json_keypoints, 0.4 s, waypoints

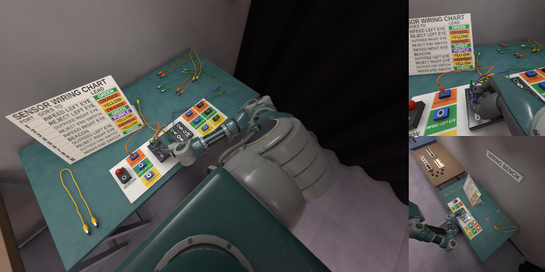R 427 -46 81, 32 56 -76, 87 -50 0, 2, tips 12 35 124, 16 59 126, 7 45 62, -10 44 56, -22 42 51. Base. Head -44 64. Camera 97 -47 720, 32 -30 -90, -70 -72 0
{"arm": {"points": [388.2, -112.8, 172.4, 417.5, -40.4, 80.7, 436.4, -51.2, 80.8], "thumb": [11.5, 35.4, 124.3], "index": [16.1, 59.2, 126.4], "middle": [6.5, 45.2, 62.4], "ring": [-9.9, 43.5, 55.7], "little": [-22.0, 42.2, 50.8]}, "base": [0.0, 0.0, 0.000], "head": [-0.770, 1.115]}

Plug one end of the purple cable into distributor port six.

{"arm": {"points": [388.3, -113.0, 164.7, 418.3, -41.0, 73.0, 435.7, -50.9, 73.1], "thumb": [13.9, 50.2, 119.5], "index": [18.1, 44.2, 120.9], "middle": [6.5, 45.3, 62.9], "ring": [-10.8, 43.6, 54.8], "little": [-21.5, 41.8, 51.0]}, "head": [-0.769, 1.114]}
